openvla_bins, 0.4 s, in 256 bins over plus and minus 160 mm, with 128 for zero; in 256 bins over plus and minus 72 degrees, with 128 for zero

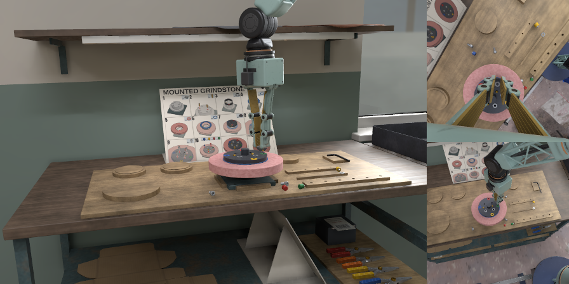R 146 -7 1199, 5 98 21, 63 13 -77, 15. Base. Camera 381, -3 -98 -21

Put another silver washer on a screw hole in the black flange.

111 129 129 128 123 127 13 128 128 128
